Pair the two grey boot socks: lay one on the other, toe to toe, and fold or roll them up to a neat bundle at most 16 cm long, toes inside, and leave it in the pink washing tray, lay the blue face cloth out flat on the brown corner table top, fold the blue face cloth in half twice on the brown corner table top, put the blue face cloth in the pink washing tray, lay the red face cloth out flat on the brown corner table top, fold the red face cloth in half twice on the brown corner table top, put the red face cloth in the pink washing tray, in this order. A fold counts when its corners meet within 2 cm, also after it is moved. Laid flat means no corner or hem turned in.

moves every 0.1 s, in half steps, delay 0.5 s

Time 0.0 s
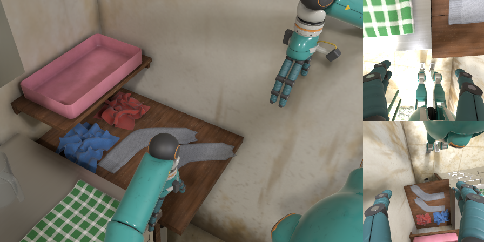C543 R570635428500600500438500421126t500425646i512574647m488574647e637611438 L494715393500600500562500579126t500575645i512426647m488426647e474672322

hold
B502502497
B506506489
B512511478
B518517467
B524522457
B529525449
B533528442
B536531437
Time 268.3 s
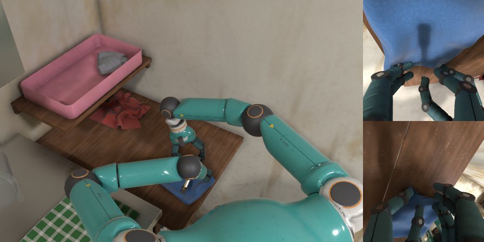C543 R516751468533594489594466498040t500471646i512528647m488528646e558676439 L519750453515578560411484543040t500529646i512472647m488472647e438700397

Rt500496501 Li500499501
hold
Li500498501
R504504498t500496501
R507504496
R508504494t500496501
R508506494 Li500497501
R508504494
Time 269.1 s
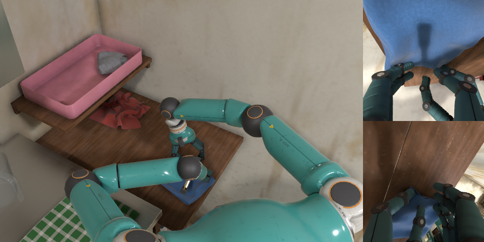C543 R515751468533594489594467498039t500472645i512528647m488528646e558676439 L519750453515578560411484543039t500529646i512473646m488472647e438701397

R508504494
R508504494
R510504493
Rt500498501
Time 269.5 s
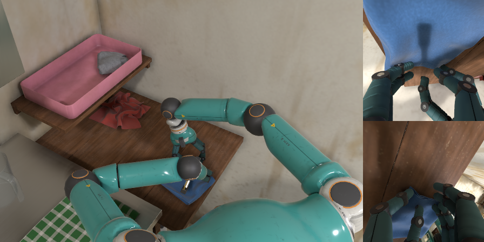C543 R516751468533594490594467498040t500471645i512528647m488528646e560676440 L519750453515578560411484543040t500529646i512473647m488472647e438701397

Li500497500
Rt500499501
Li500496500
R504506498
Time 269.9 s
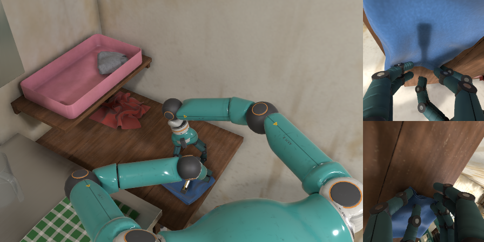C543 R517751467533594489594467498041t500470645i512528647m488528646e562675441 L519750453515578560411484543040t500529646i512473647m488472647e438701397

Rt500500501 L497506499499500494500i500497501
L496508500494498485500
L494508501490498478500
Rt500499500 L495508503489500476500
Rt500499500 L496508502490500478500
L496508502492500481500i500497501
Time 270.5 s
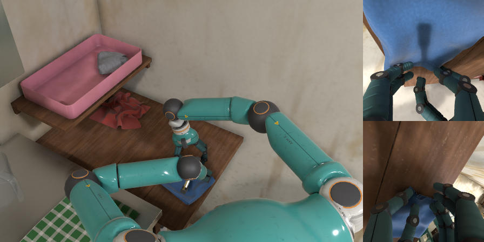C543 R518751466533594489594467498041t500470646i512528647m488528646e563674441 L519750453516578560411486543040t500529646i512472646m488472647e437701396

L496506502492500486500
L498504501495500491500
Rt500500499 L500504500497500495500i500498501
hold
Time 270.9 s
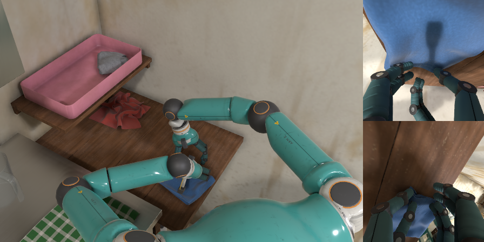C543 R518751466533594489594467498040t500471646i512528647m488528646e563674441 L518751453529578555409504542040t500529645i512472646m488472647e432703392

Li500499501
hold
Rt500499501 Li500500501
Li500501500
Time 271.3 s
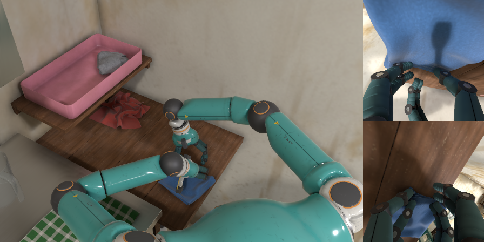C543 R518751466533594489594467498040t500471646i512528647m488528646e563674441 L518752453535578552410513542041t500529645i512470647m488472647e430704389

hold
L500506500499502498500
L500508500498502496500i500500499
Li500500499
L500508500497500499500
hold
Rt500499501 Li500501500
